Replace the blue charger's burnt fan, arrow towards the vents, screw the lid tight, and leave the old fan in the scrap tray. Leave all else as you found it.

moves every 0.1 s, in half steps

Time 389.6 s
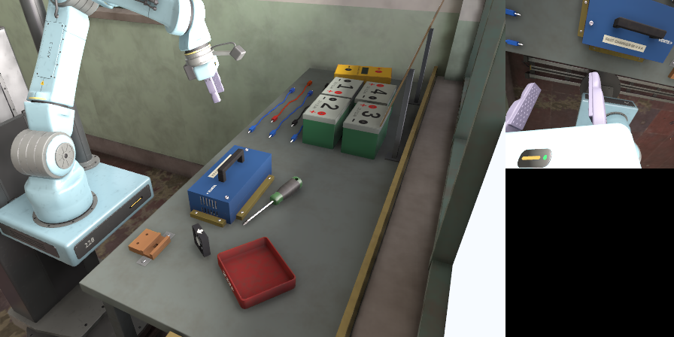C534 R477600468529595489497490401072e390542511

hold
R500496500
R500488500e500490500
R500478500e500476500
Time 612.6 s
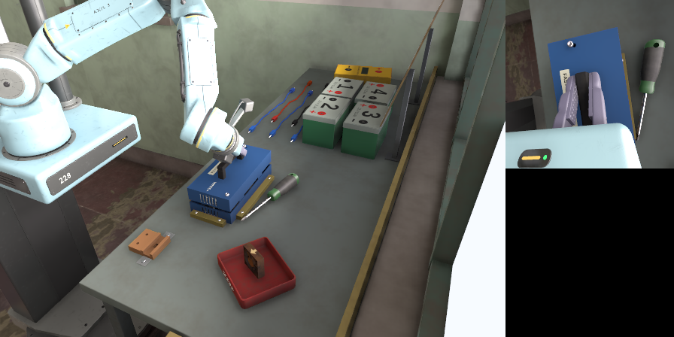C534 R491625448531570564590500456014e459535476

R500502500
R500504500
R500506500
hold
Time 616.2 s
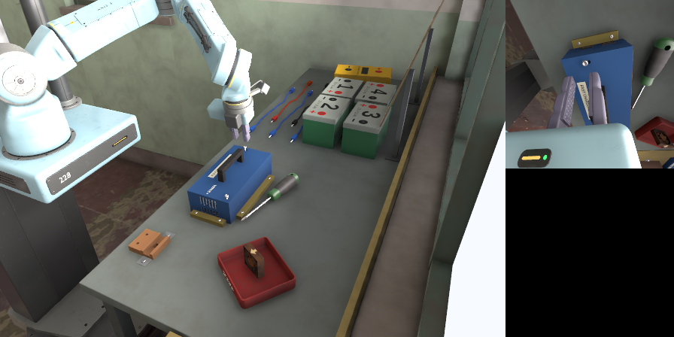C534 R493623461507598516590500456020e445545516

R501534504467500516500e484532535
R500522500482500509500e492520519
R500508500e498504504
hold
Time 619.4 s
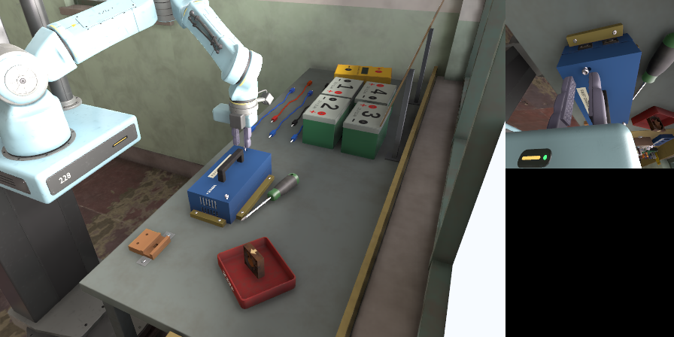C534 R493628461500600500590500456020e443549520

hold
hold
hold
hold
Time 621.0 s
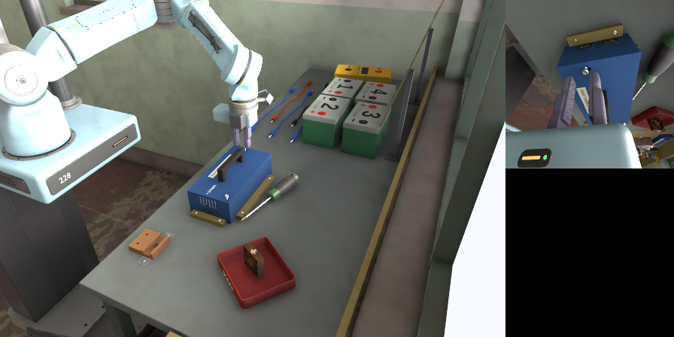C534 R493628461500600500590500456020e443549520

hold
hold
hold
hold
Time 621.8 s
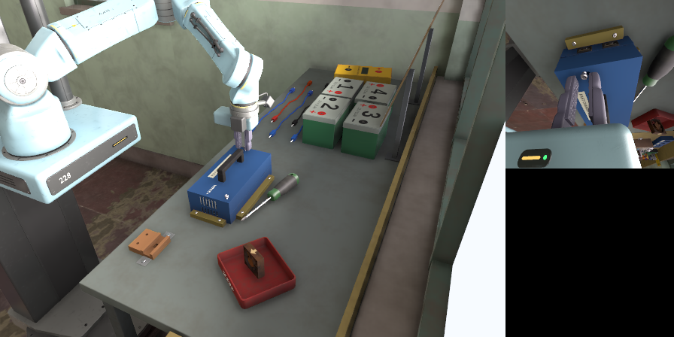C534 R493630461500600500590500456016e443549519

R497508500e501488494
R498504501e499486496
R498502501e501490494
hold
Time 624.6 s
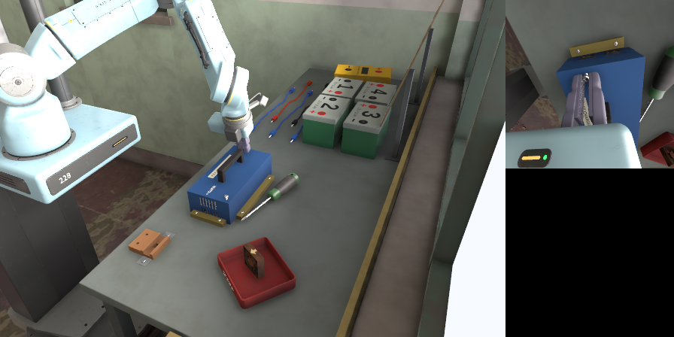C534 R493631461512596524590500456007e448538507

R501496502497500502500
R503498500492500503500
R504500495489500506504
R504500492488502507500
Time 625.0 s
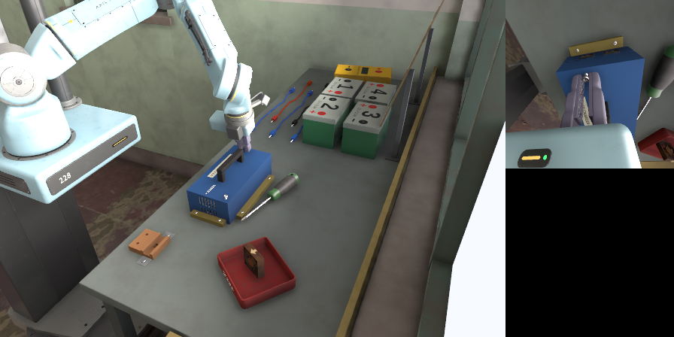C534 R493630461509598520590500456008e447539509

R502500493488502504500
R501498494492500503500
hold
hold
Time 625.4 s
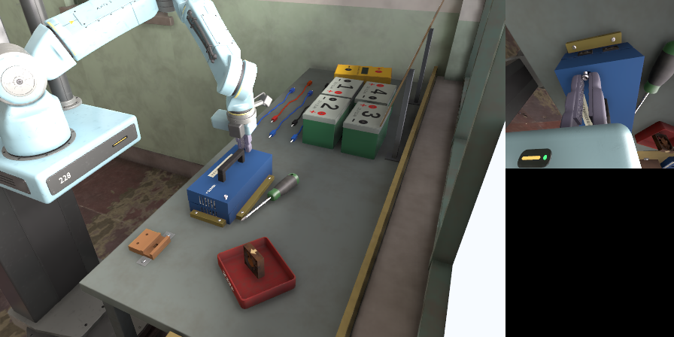C534 R493630461506599514590501456008e447541511

hold
hold
hold
hold
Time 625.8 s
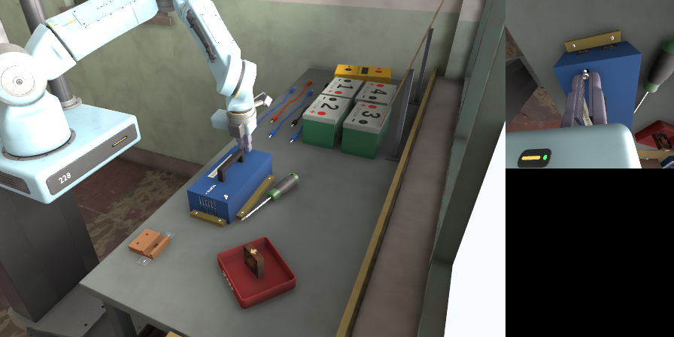C534 R494630460507599514590500456007e447541511

hold
hold
R500500500499500498500
R500500500496500498500
R500500500492500499500
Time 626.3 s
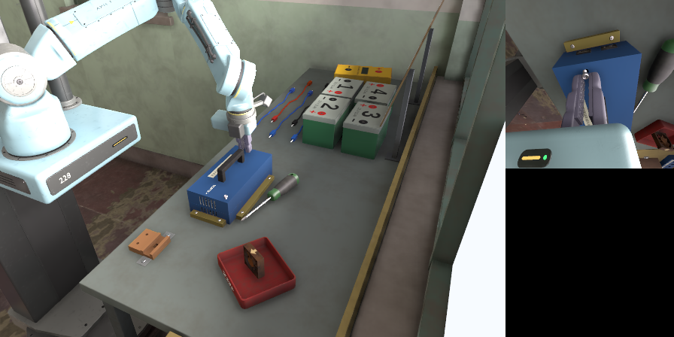C534 R494630460507599513590499456007e446541512

R503498500489500499500
R503498500486500498500
R502498499486500498500e487508523
R500500500489500499500
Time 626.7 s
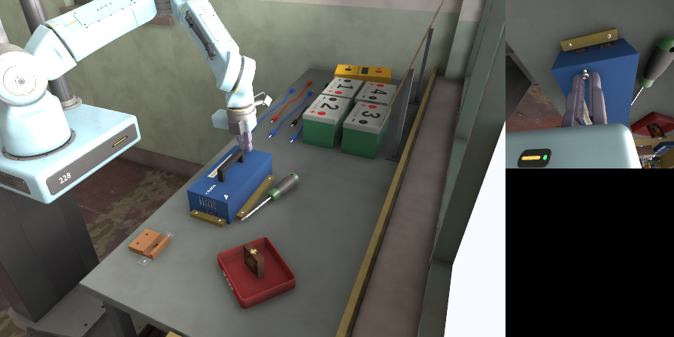C534 R494630460508600503590494456007e444544517

R500500500492500499500
R500500500496500498500
hold
hold
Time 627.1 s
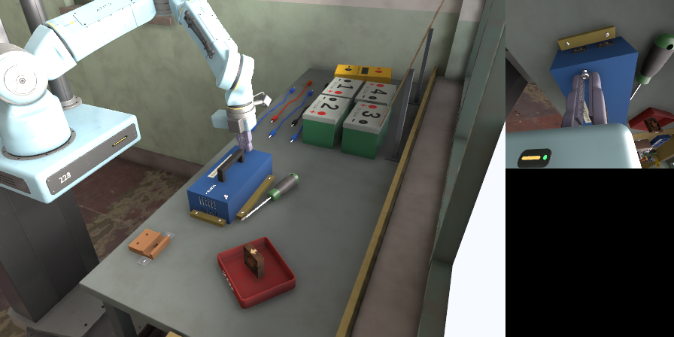C534 R494630460510600499589491456007e443545519

hold
R500502500
hold
hold
R500502500
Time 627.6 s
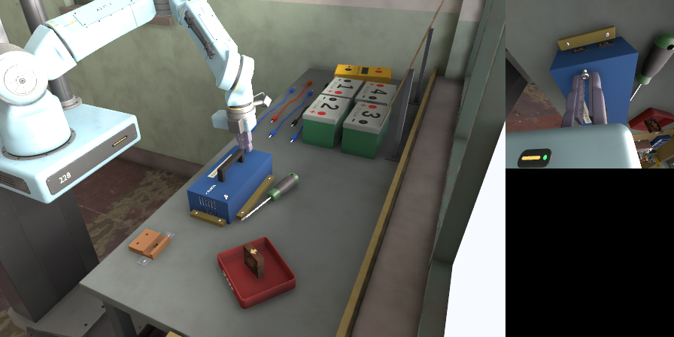C534 R494630460510600500589491456007e443545519

hold
R500502500
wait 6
R499502498
hold
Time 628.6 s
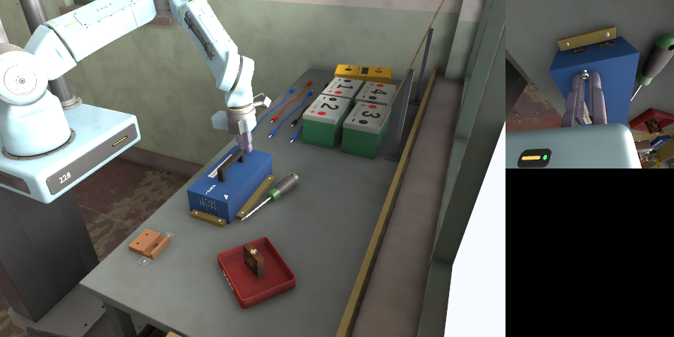C534 R494631460510600500589491456007e443545519

R502502499
hold
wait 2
R498500501
hold
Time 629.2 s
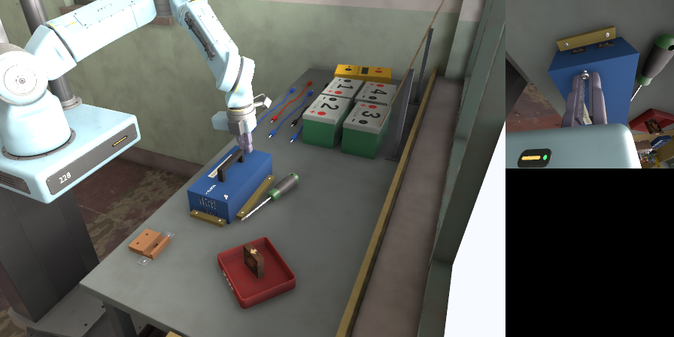C534 R494631460510600500589491456007e443545518

hold
R499502498
hold
R500502500
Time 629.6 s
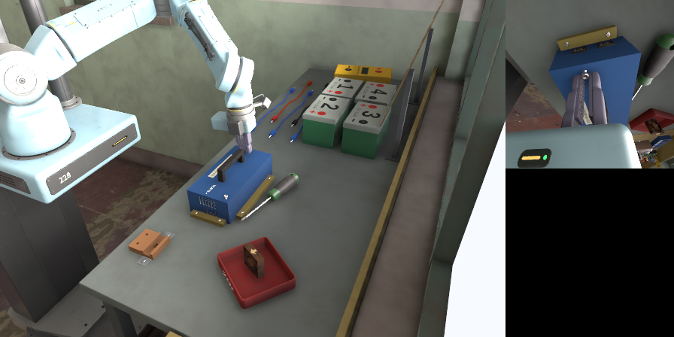C534 R494631460510600500589491456007e443545519

hold
R500502500
hold
hold
hold
R502502499
hold
hold
hold
hold
R502504499
hold
hold
R502502499
R502500499
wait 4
R500502500500502500500
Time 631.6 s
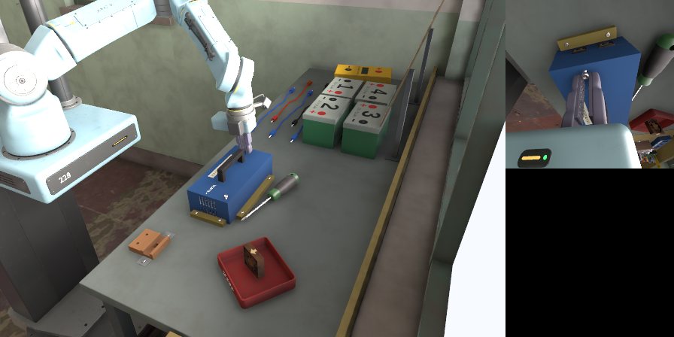C534 R494631460509600500589491456007e443545518

R500502500500512500500
R497502500500524500500e497498502
R497502500500534500500e496492501
R497502500500542500500e495500506
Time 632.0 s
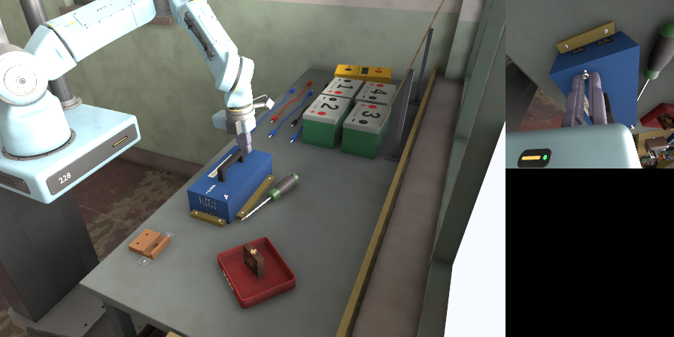C534 R493631460509600498581491442007e442545519

R496502501498550501500e495498506
R496502501498554501500e495502506
R497502502500554500500e495506509
R497502502499554498500e495500506
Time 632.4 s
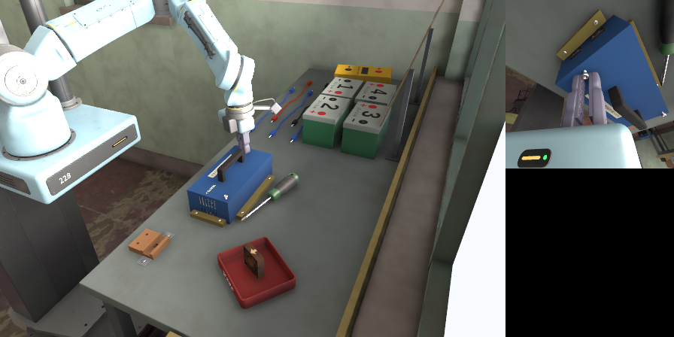C534 R492631460507600494553491416007e441546520

R498502501499548498500
R498502501500538500500e498500501
R498502501500526500500e501490494
R500502500500516500500
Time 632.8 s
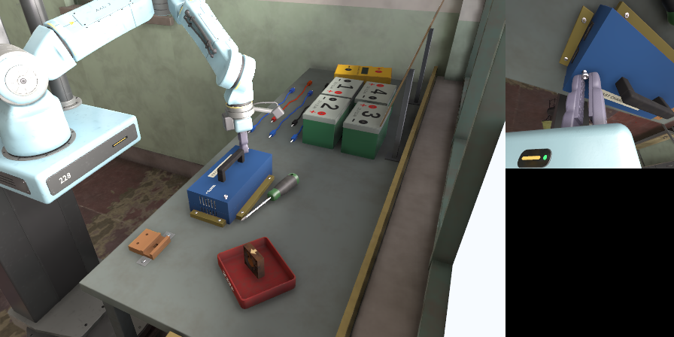C534 R492631460505600492527491404007e441545520

Re500494497
hold
R500500500
hold
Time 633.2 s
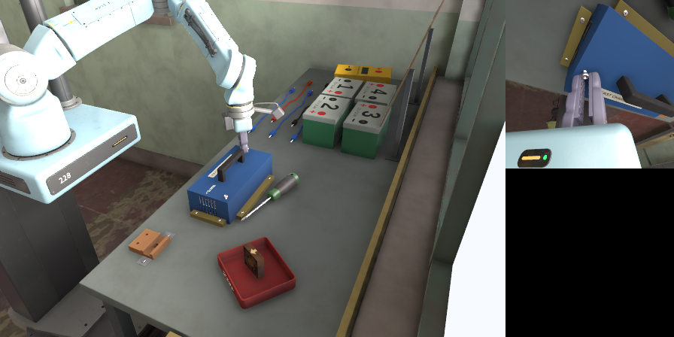C534 R492631460505600492524491403007e441544520

R500500500500500500511
hold
hold
hold
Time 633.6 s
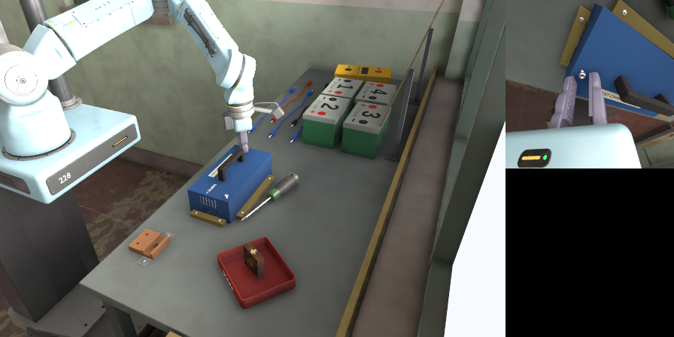C534 R492631460505600492524491403018e441544520

hold
R500502500
R502500499502500499500
R500492497508500501500
R502482496515500503500
R504470495513500500500
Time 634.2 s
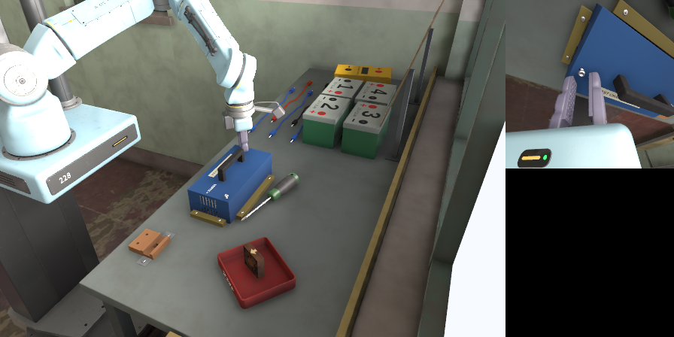C534 R492629460504600498524497403018e443540516

R501464494508500497500
R501466494504502495500
R502472493502502493500
R500484497
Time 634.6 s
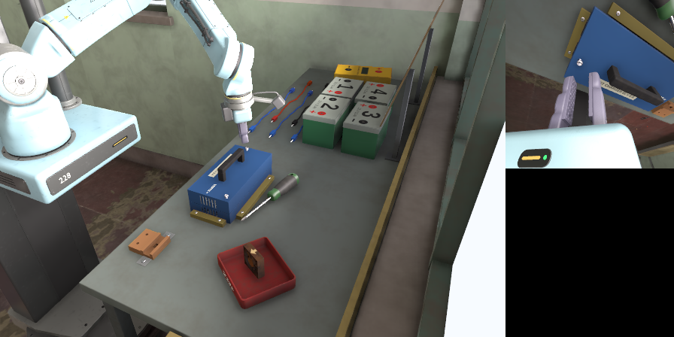C534 R493622459508600502523500403018e441534514

hold
hold
hold
R506482495502496493534
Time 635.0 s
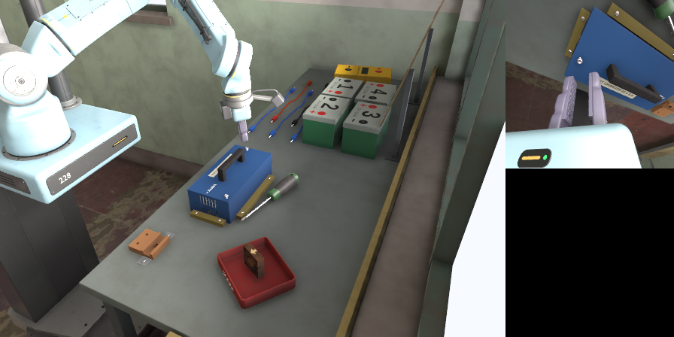C534 R492621458508600502523500403018e441533514

R519468488503492485500
R544484471506480478500
R570514456509466475500
R585530447512458476500e561506399
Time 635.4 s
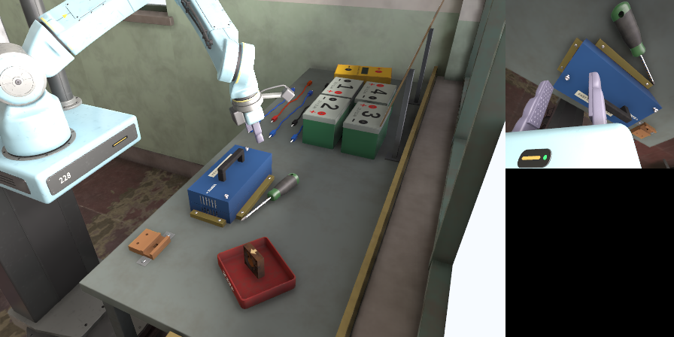C534 R504620451523597511541500409052e446530504

R585532449513458475500e561514389
R578540454516458475500
R571548458517458477500e554552400
R554542468514468482500e542560430
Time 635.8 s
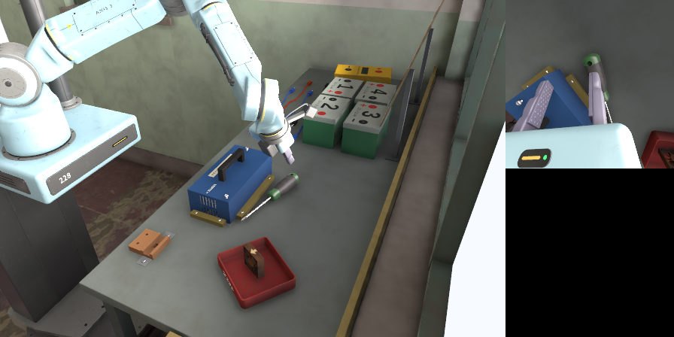C534 R520629441533589530567500426052e459537481

R534532481510478487500e528546451
R518518491505488494500
R505506496502496499500
hold
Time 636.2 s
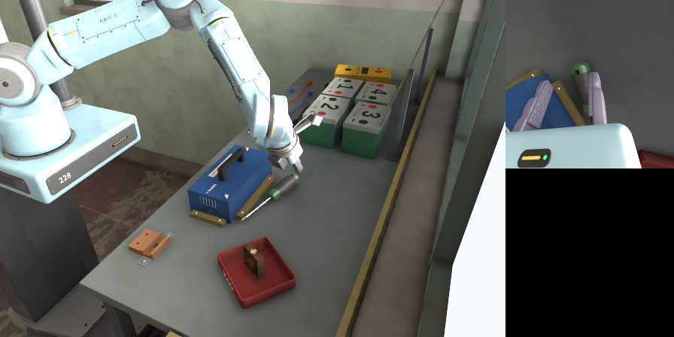C534 R524632440534587536573500431052e463543475

hold
R499512498487500513490
R498526497474498525500
R499534498466498531500
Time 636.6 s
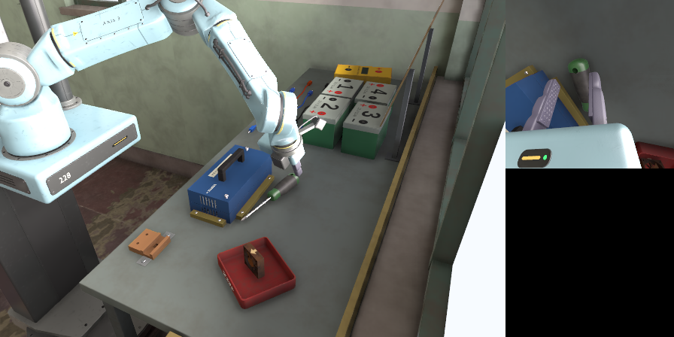C534 R523636440523594525573500432042e463547479

R496536495465498533500
R496536498470498526500
R499536498481500518500
R499532498
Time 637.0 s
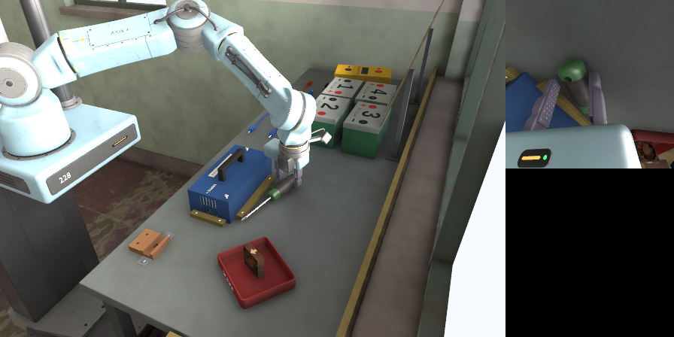C534 R523643439506600507574500432042e464559486

R499526498497500502500
R498516501
hold
hold
hold
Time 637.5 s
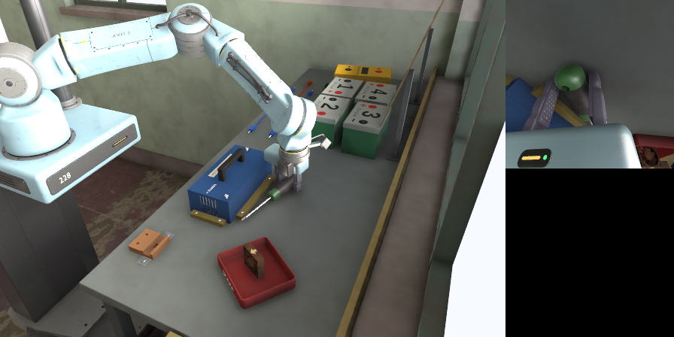C534 R523646439506600506574500433042e464562486

R498500501500500500496
R498500501500500500479
hold
hold
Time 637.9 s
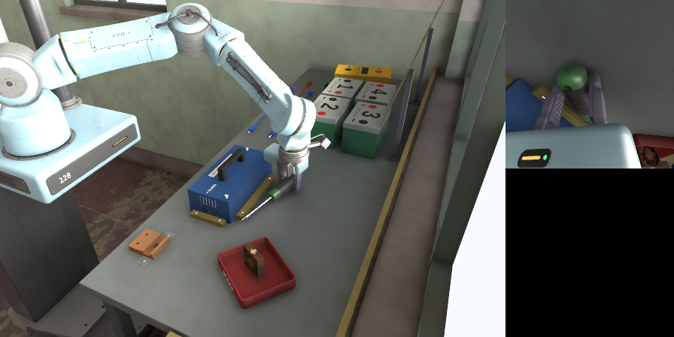C534 R522646439506600506574500433031e464562486

hold
R498496501
R498478501
R500454500502500499500
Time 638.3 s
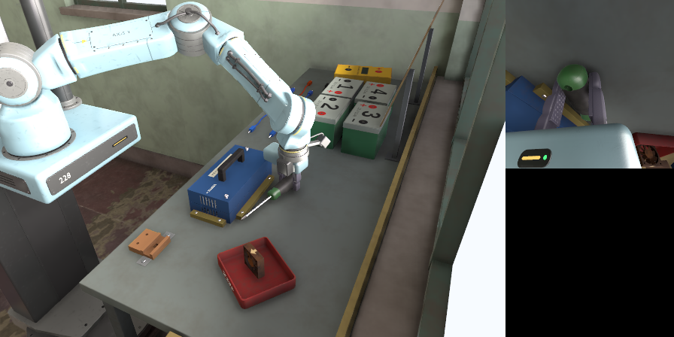C534 R522644439506600506574500433031e464561487

R501432502506498495500e493440491
R501418502513496490500e488424484
R501400502516494485500e484414479
R502394506519490482500
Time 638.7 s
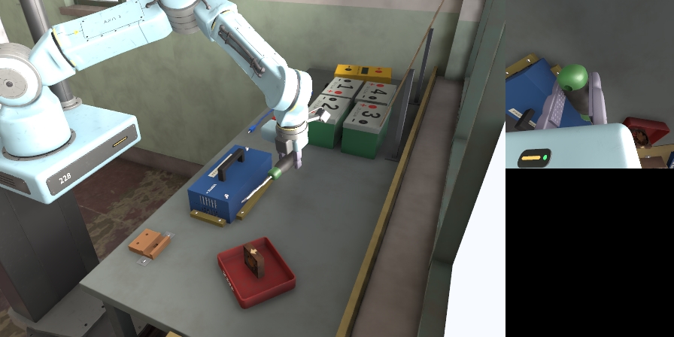C534 R523627440513598515576500435031e461545484

R502396522525490480500
R500410543528490481500
R499442577527488479500
R497478604525490480500
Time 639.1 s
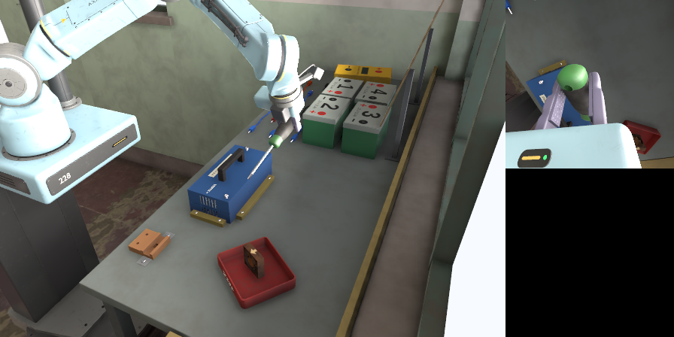C534 R523608449525590535581500441031e454528482

R497496614525490483500e478490550
R496498615525490486500
R496498615525490486500e482502552
R495498611523492484500e482508552
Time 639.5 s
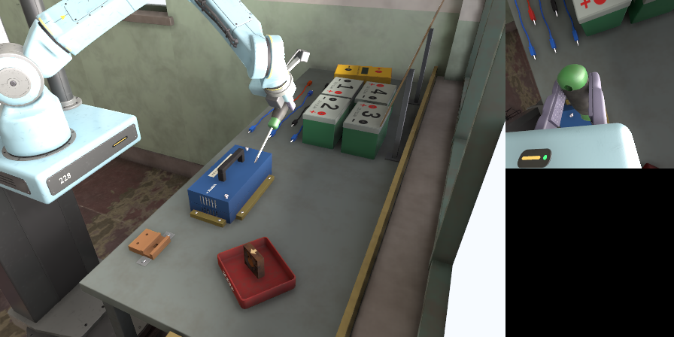C534 R522607475532578553585500447031e450527493

R493500612523492484500e483518556
R494506603525492486500e486526554
R494530568520494490500
R493554523511496494500
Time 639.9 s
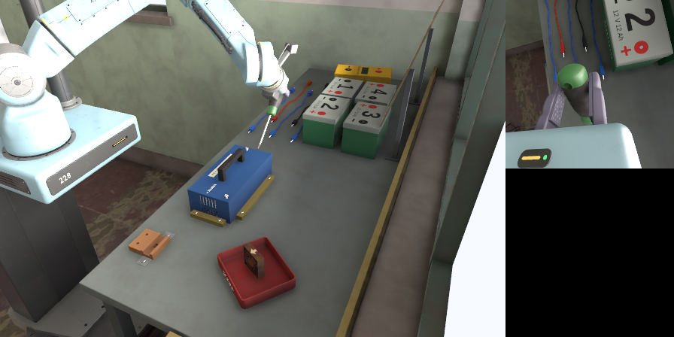C534 R520610496536565566588500452031e447532504

R495554496
R497540492
R496520495
R498508497
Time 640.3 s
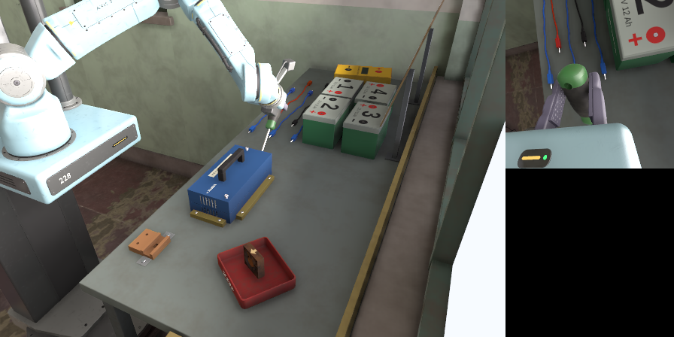C534 R519618495536564568588500453031e450538503

hold
hold
R493500488494500505500
R487500477486500508500
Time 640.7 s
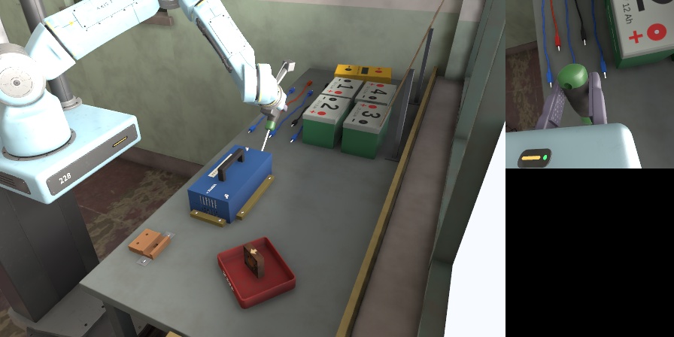C534 R519619495536565567588500453031e450537503

R482490464477500513500
R477478457469500516500
R473478452465502520500
R473482455464502523500
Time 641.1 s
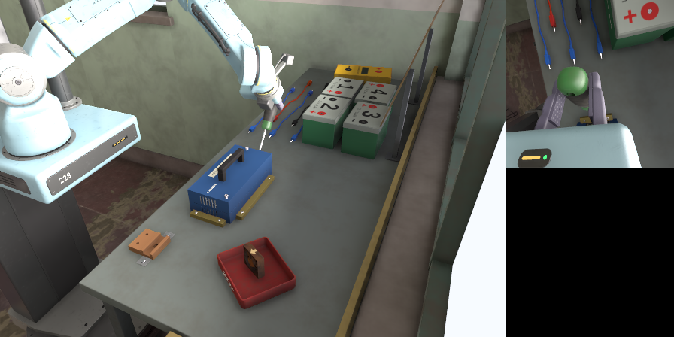C534 R515614487529579554588499453031e446533506

R474486457464500523500
R474488454463500521500
R476488450462500519500e486498518
R476490450461498518500
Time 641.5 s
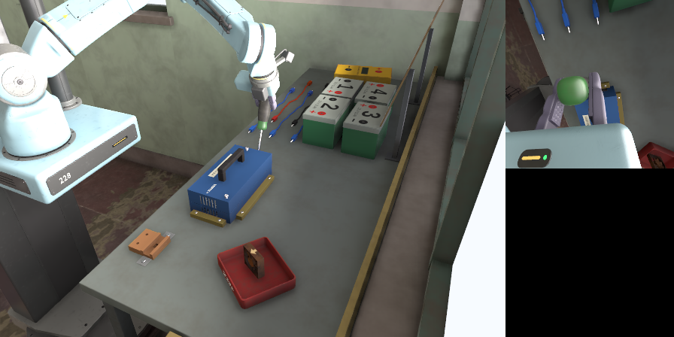C534 R510610478517593533588501452030e443532510

R475494451461498518500
R476494453462500519500
R477496454464500518500
R479496460468500517500
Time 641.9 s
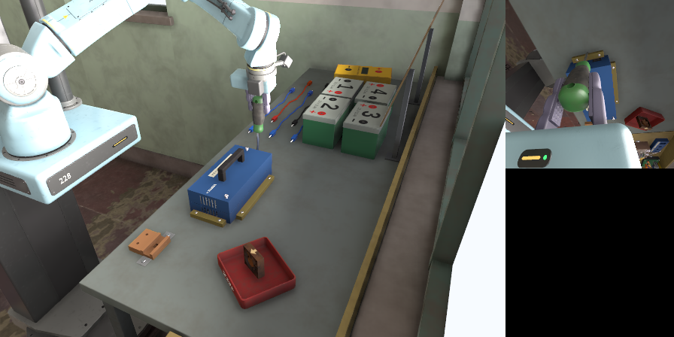C534 R505609469505599509588500453030e442534514

R486498475479500512500
R494500489
hold
R498500494492500503504
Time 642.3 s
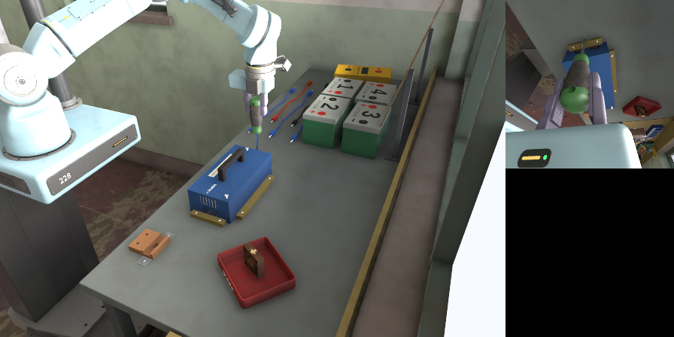C534 R504608466501600503588500452029e441536515

hold
hold
R496502495
R495506494
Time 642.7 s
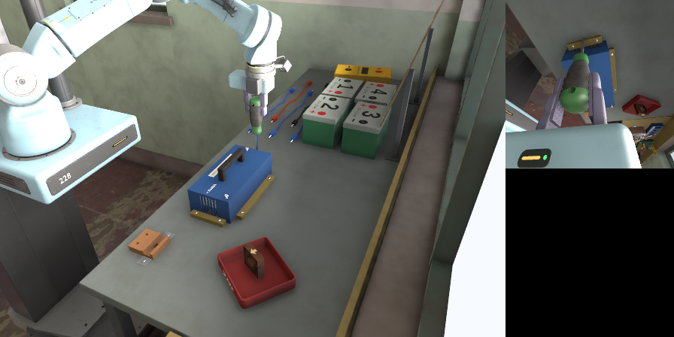C534 R503608466500600501588500452029e441536515

hold
R498504497497498502500
hold
hold
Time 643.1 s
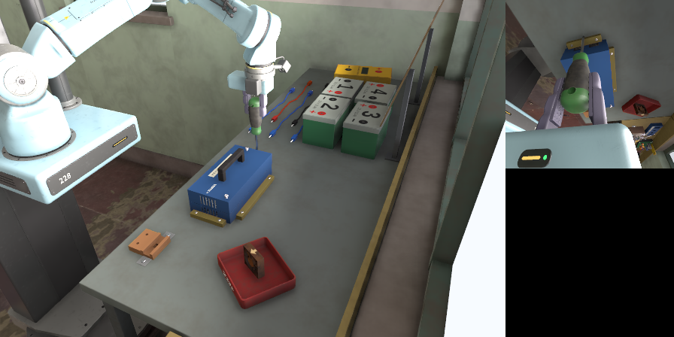C534 R503609465500600501588500453029e442536515

R504498505497500502490
R506490511
R507484515
R507486515
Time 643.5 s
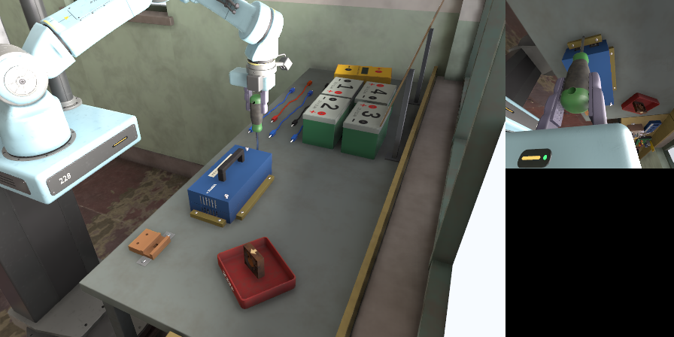C534 R504607467499600500588500453029e441536515

R505492509
R502496503
hold
hold
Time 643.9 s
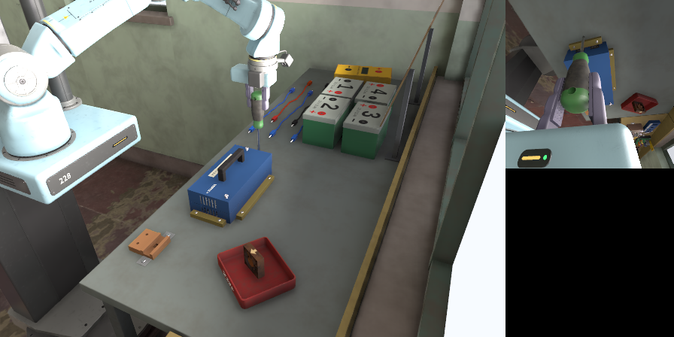C534 R505606468499600500588500453029e441536516

R500488497502500499500
R500474500502496499500
R500472500502478499500
R502478506500456500500
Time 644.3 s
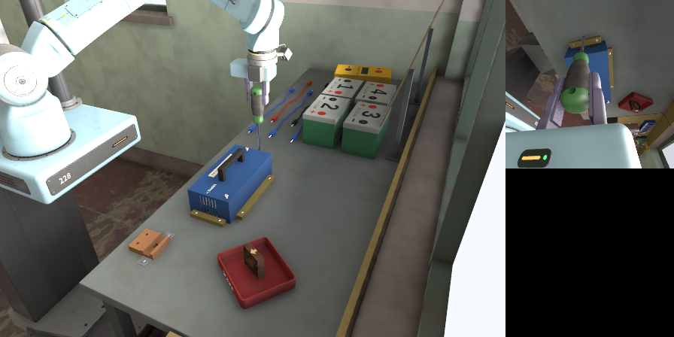C534 R505602468500600501591500459029e440532514

R503476510500426500500
R501474512500404500500
R498472514500392500500e482434464
R497472515500388500500
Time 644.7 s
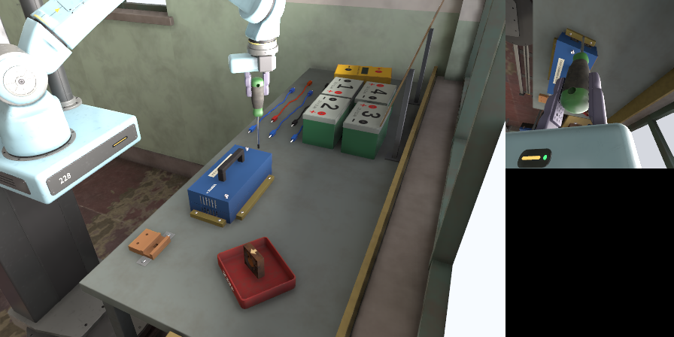C534 R505597470500600501599500515029e437520508

R495472514500390500500
R491474512500388500500
R486476505500390500500
R481478502500390500500e478448452
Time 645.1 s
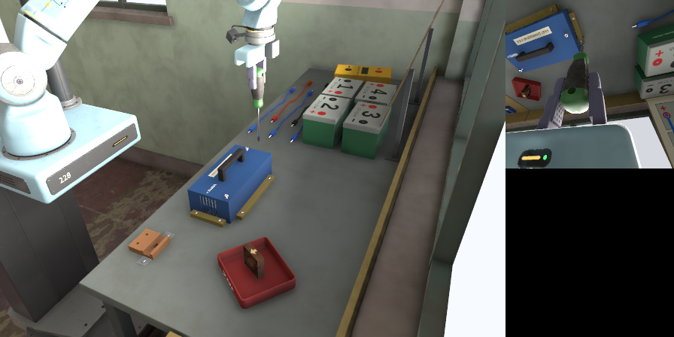C534 R503590473499600500544500590029e432509500

R476484496500390500500
R473490488500388500500
R470496481500390500500
R469498476500392500500e480462442
